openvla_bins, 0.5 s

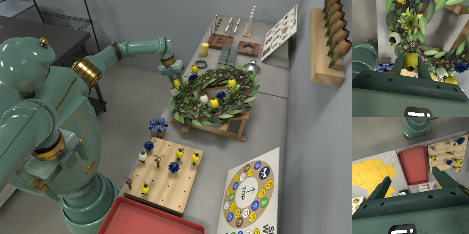R -267 148 594, 1 67 74, 35 -70 62, 110. L 10 -168 1185, 33 72 61, 88 0 -47, 34. Base. Camera 971, -1 -67 -75

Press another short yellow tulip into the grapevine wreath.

128 128 128 128 128 128 255 134 139 137 128 128 128 65 128 128 128
